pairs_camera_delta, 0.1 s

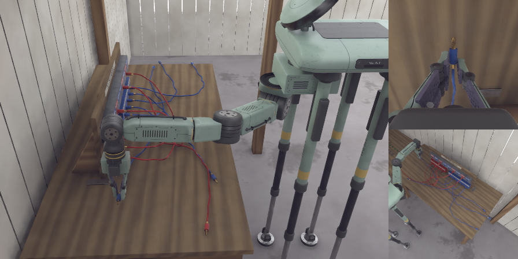R -250 208 1255, -2 86 51, -100 -1 -2, 12. Base. Camera 938, 1 -83 -56

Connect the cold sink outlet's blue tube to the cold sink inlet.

position x=+26 y=-53 z=+6 rotation rx=+0.2 ry=+7.7 rz=+4.7 grip=-12
